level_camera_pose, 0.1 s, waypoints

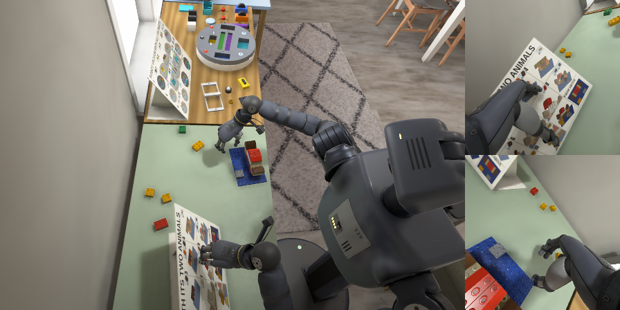R 68 1066 744, 7 100 3, -88 8 -47, 43, tips 15 17 124, 24 75 125, 6 76 125, -10 41 65, -21 40 59. L 47 958 261, 0 100 0, 94 0 -34, 96, tips 15 12 123, 21 -106 124, 4 -106 125, -13 -107 122, -28 -104 102. Base. Camera 1159, 6 83 55, 100 -8 0
R517767436507600503412508453043t500500500i500500500m500500500r500500500l500500500 L512739315500600500594500466096t500500500i500500500m500500500r500500500l500500500 B500500500

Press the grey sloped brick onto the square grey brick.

R525767465501600501433501426044i500501500r500499500l500500498
